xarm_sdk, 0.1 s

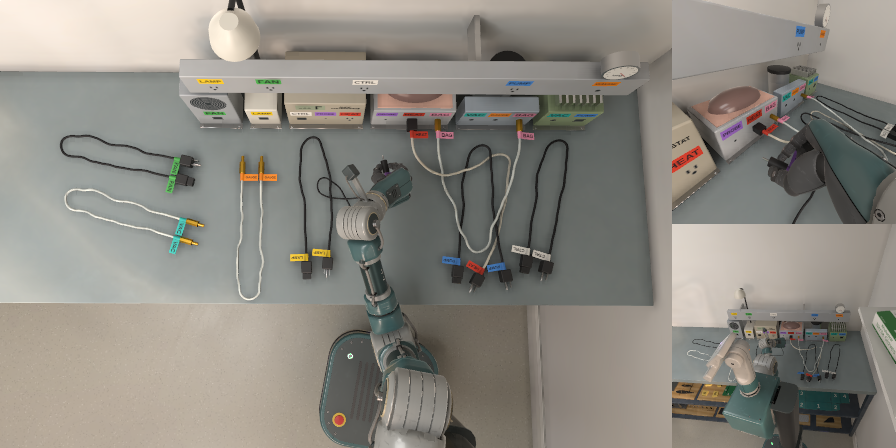R 154 -630 939, 19 -52 -83, -87 -48 10, 4, tips 22 32 124, 16 57 126, 7 45 62, -10 43 56, -22 42 51. Base. Camera 224 -318 2125, 2 -13 -99, -98 -18 0
arm.set_servo_cartesian([153.9, -629.5, 938.7, 173.2, -33.0, -57.4])
arm.set_gripper_position(34)
arm.move_thumb(22.0, 32.0, 124.2)
arm.move_index(15.9, 56.6, 125.6)
arm.move_middle(6.8, 45.1, 62.3)
arm.move_ring(-9.7, 43.0, 55.6)
arm.move_little(-22.0, 41.5, 50.9)
base.move(0.0, 0.0, 0.0)

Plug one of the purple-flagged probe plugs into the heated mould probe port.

arm.set_servo_cartesian([155.2, -645.1, 930.6, 173.1, -33.2, -66.8])
arm.set_gripper_position(0)
arm.move_thumb(20.3, 44.8, 120.2)
arm.move_index(18.4, 41.8, 119.9)
arm.move_middle(6.8, 45.1, 62.2)
arm.move_ring(-9.8, 43.2, 55.5)
arm.move_little(-21.4, 40.8, 51.3)
